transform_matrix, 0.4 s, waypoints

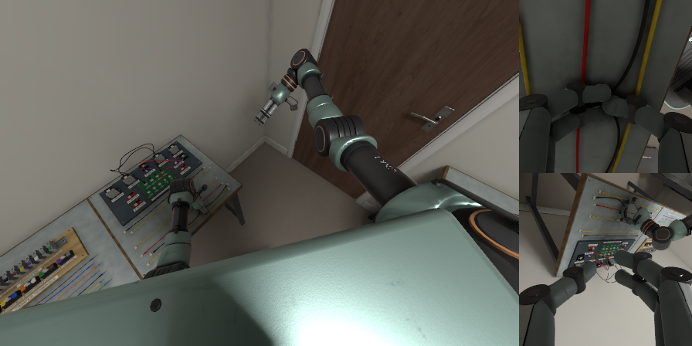R 641 -136 329, -18 69 -70, -81 30 50, 18, tips 0 -18 146, 12 17 147, -12 17 147. L 454 201 -2, 1 0 -100, -76 -65 -1, 0, tips 0 6 129, 12 -4 130, -12 -3 130. Base. Camera 120 -15 812, 50 -11 -86, -22 -98 0
right matrix: -0.559 -0.809 -0.179 0.641 -0.660 0.304 0.687 -0.136 -0.501 0.502 -0.705 0.329; gripper: 0.018; thumb: 0.000 -0.018 0.146; index: 0.012 0.017 0.147; middle: -0.012 0.017 0.147
left matrix: 0.648 -0.762 0.006 0.454 -0.762 -0.648 0.004 0.201 0.001 -0.007 -1.000 -0.002; gripper: 0.000; thumb: 0.000 0.006 0.129; index: 0.012 -0.004 0.130; middle: -0.012 -0.003 0.130
base: 0.000 0.000 0.000

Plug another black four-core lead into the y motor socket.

right matrix: -0.560 -0.809 -0.179 0.641 -0.660 0.304 0.687 -0.136 -0.501 0.503 -0.705 0.329; gripper: 0.019; thumb: 0.000 -0.019 0.146
left matrix: 0.647 -0.762 -0.001 0.452 -0.762 -0.647 0.002 0.200 -0.002 0.000 -1.000 -0.006; gripper: 0.001; thumb: 0.000 -0.007 0.119; index: 0.012 0.008 0.123; middle: -0.012 0.008 0.123
